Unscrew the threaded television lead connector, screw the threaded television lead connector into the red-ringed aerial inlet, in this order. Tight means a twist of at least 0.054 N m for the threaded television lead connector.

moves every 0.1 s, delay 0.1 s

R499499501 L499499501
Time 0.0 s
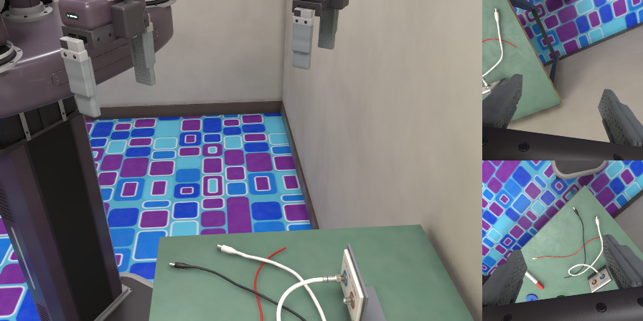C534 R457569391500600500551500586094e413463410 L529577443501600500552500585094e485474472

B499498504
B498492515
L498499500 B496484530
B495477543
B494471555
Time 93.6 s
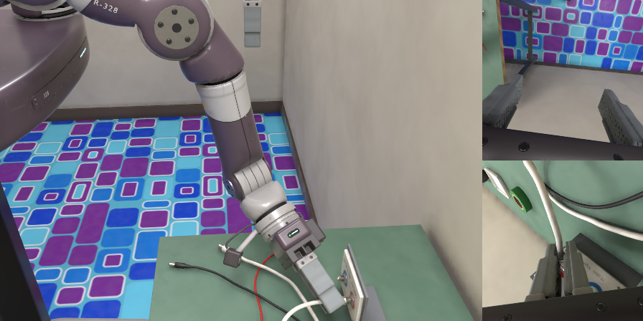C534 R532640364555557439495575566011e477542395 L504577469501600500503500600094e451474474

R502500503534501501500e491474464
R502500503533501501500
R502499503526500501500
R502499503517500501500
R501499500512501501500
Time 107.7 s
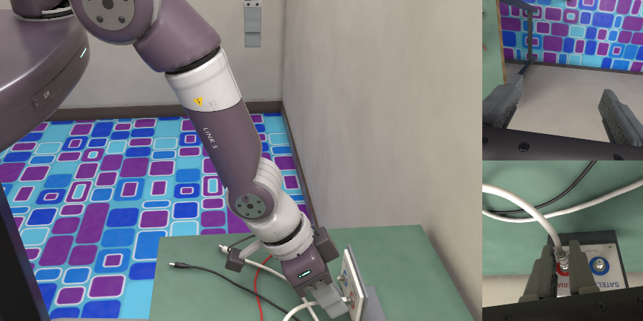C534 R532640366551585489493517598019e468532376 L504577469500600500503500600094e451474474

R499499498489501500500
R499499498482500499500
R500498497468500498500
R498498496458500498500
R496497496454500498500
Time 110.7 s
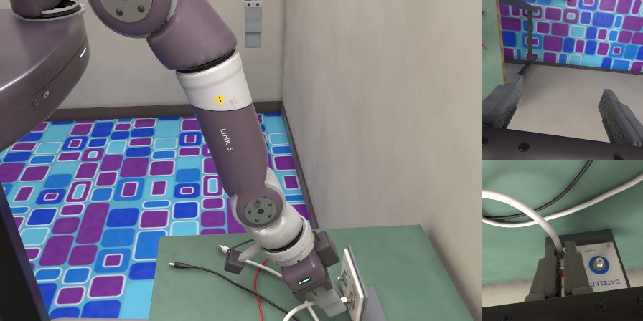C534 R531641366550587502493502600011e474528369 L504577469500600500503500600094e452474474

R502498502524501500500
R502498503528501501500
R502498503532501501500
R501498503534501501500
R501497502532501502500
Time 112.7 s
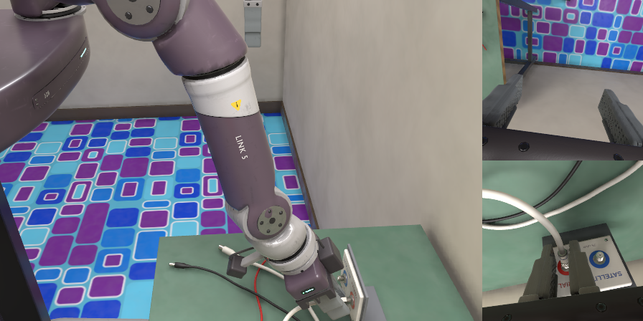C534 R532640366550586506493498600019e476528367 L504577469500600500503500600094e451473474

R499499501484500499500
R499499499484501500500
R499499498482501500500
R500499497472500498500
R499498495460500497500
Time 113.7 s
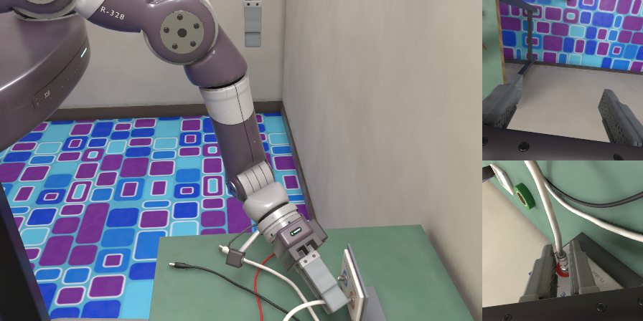C534 R532639364555541427496588547019e477554400 L504577470501600500503500600094e451473474

R499498499493500499496
R499499500498500499496
R499499500500500499497
R499499500500500499497
hold
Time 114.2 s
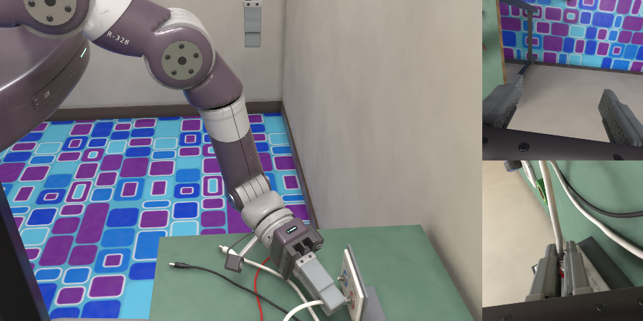C534 R532639364555533423497593537011e476557401 L504577470501600500503500600094e451473474

R499499500500500500500
R499499500501500500500
R499499501507500500500
R500500501515500501500
R500501501524500501500
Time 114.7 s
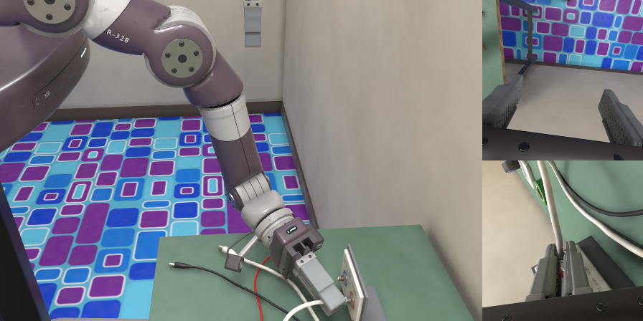C534 R532639364555536425497591541011e476555401 L504577470500600500503500600094e451473474

R501501502531500501500
R501501502534500501500
R501500503534500501500
R502500503534501501500
R502499504533501501500
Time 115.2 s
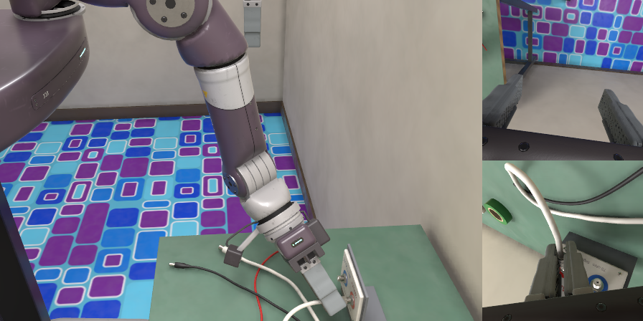C534 R532640365554572456494555583011e478534388 L504577469500600500503500600094e452474474

R502499503525501501500
R501498502517500501500
R501498502513500500500
R501498502512501500500
R501498501512501500500
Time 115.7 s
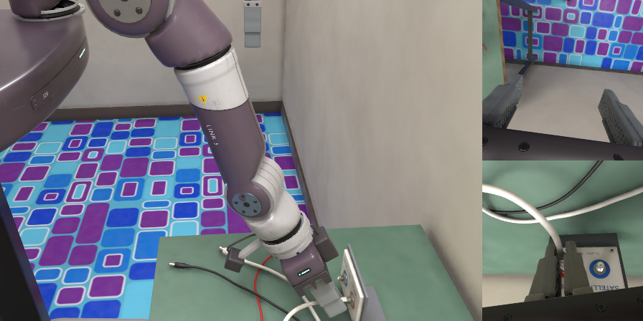C534 R532641366551586492492513599011e471530373 L504577469500600500503500600094e452474474

R502498501515501500500
R502498502520501500500
R502498502524501500500
R502498503529500501500
R502497503532501501500
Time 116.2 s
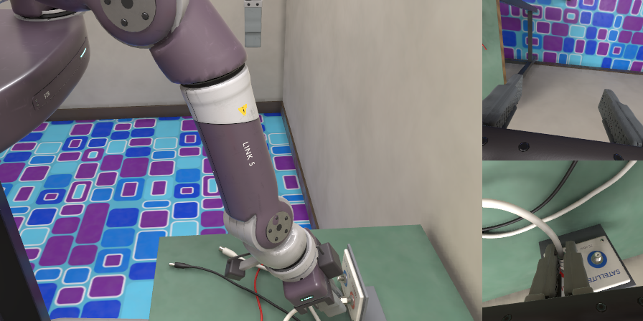C534 R531641366548585521493480598011e477528361 L504577469501600500503500600094e451473474

R501497503533501501500
R501497503533501501500
R500497502528501501500
R500497501521501501500
R500498501512501501500
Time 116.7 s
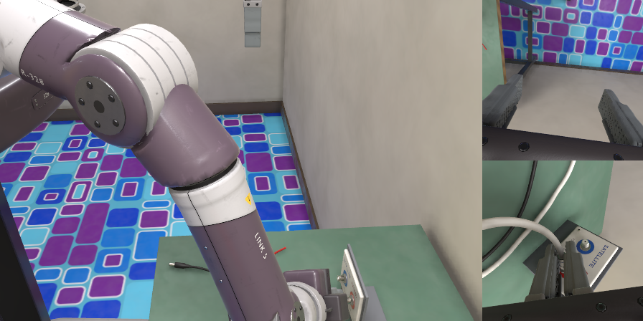C534 R531640368545560566495428569011e474546344 L504577469501600500503500600094e451473474

hold
hold
hold
R500499500498501499508
R500499499489501499500
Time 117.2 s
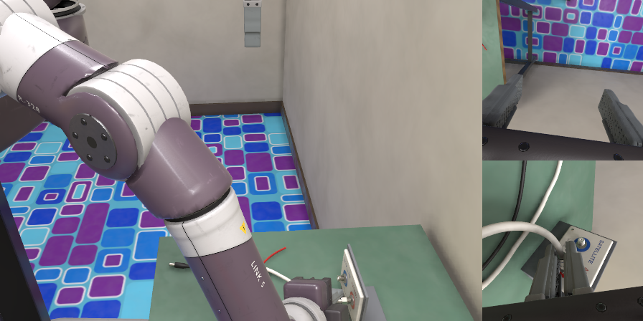C534 R531640368544553572496421561011e472552343 L504577469501600500503500600094e451473474

R501500499479501499500
R501501499467500498500
R500501499459500497500
R498499499461500498500
R497499499467500500500
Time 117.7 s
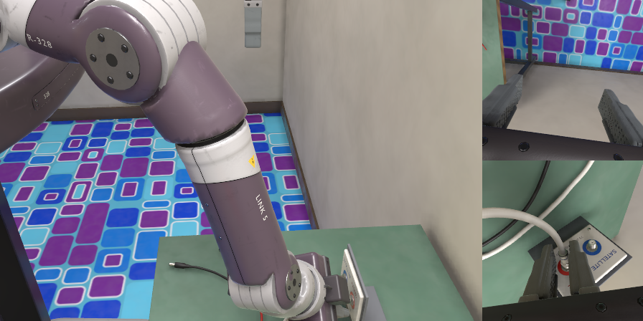C534 R533640367549577541493456590019e477534352 L504577469500600500503500600094e451473474

R499499497470500500500e493491538 Le501500500
R499500498476500500500
R498499499482501500500
R498499500486501499500
R499499500487500499500
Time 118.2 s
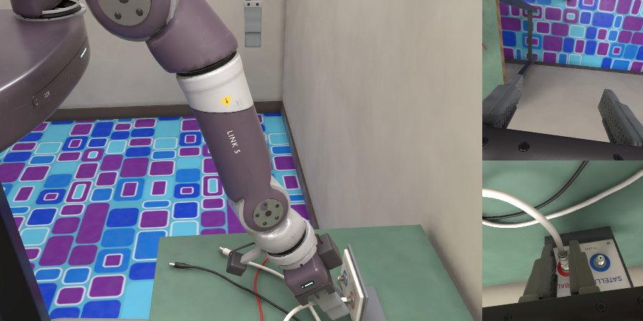C534 R532640366550586498494506600019e470530372 L504577469500600500503500600094e451473474

R500499500487500499500
R499499499487500500500
R498499498487500500500
R499499497478500498500
R499498496465500497500
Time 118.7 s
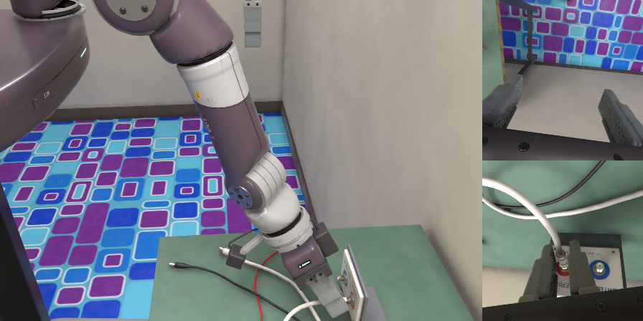C534 R532640366551584481493526596019e473530378 L504577469501600500503500600094e452473474

R498497496456501498500
R497496497453501498500
R497496498458501498500
R497497499467501497496
R498497499479500498500
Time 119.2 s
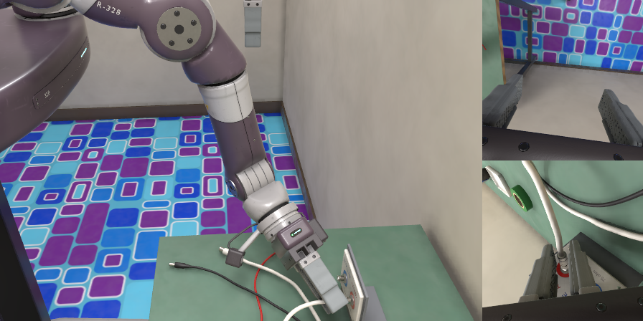C534 R533639364554544428496587550019e476553400 L504577470501600500503500600094e451473474

R498498499490500499500
R499499500
hold
R500499500500500499496
hold
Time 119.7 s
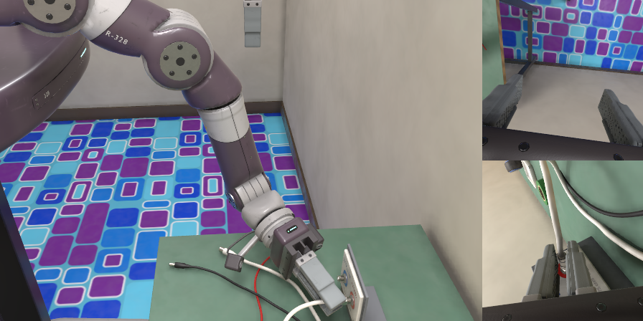C534 R532639364555532423497593537015e475557401 L504577470501600500503500600094e451473474

R500499500501499500497
hold
R499499500500500500500
hold
R499499500505500500500
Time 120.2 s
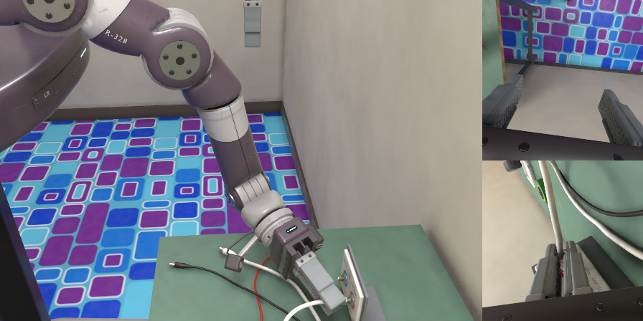C534 R532639364555533423497593537011e475557401 L504577470501600500503500600094e451473474

R500500500513500500500
R500501501521500501500
R501501501529500501500
R501501502533500501500
R501501502534500501500
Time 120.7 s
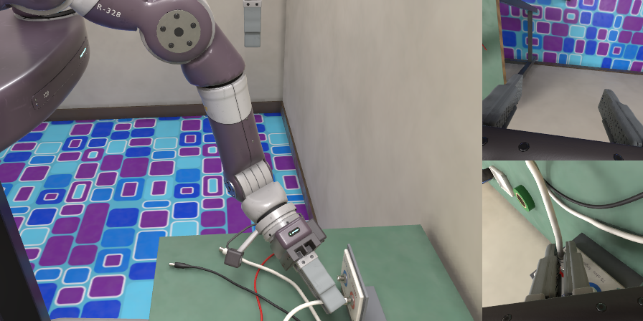C534 R532640364555555437495577563011e477544396 L504577469501600500503500600094e452473474

R502500503534501501500
R502500503534501501500
R502499503528500501500
R502499502519500501500e482501480 Le500500499
R501499502513501501500
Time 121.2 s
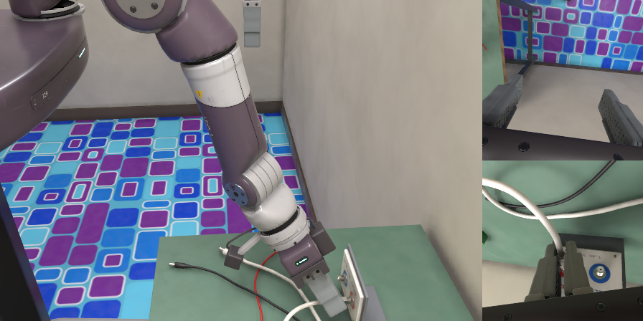C534 R532640365552584481493526596011e473530377 L503577469501600500503500600094e452474474

R502499499510502500500e500499487 Le500500501
R502499500511501500500e519490484 Le500500501
R502498501513500500500
R502499501517500500500
R502499502521501500500
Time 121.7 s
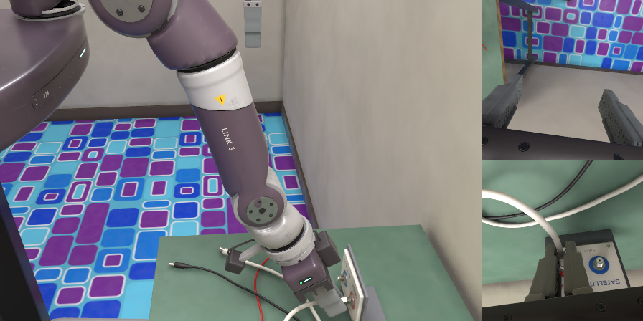C534 R532641366549587502492502600011e474528369 L504577469500600500503500600094e452474474

R502498502524501500500
R502498503528501501500
R502498503532501501500
R501498503533501501500
R501497503532501502500
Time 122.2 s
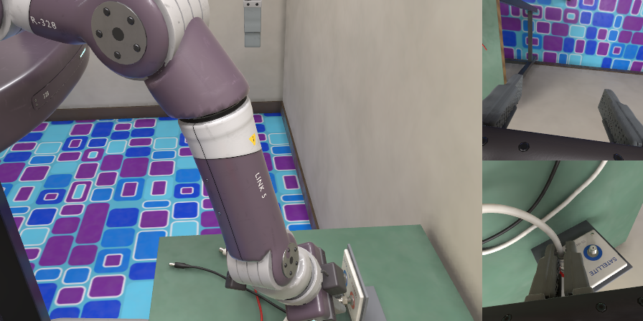C534 R531640367546574549493448585011e476538348 L504577469501600500503500600094e451473474

R500497502527501502500
R500498501519501501500
R499498501509501500500
hold
R500499500500501500500
